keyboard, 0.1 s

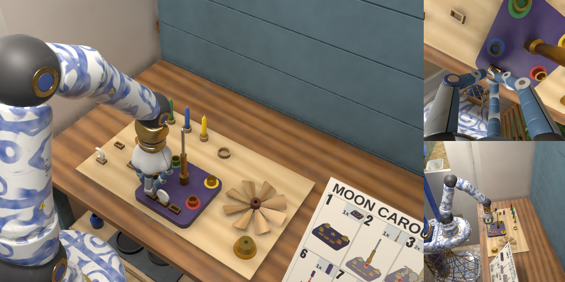R -120 838 657, -7 100 3, 81 8 -58, 13, tips 0 -25 147, 7 5 146, -9 5 147. Camera 921, 2 72 69, 100 -3 0

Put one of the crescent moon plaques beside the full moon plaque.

> f4 z3
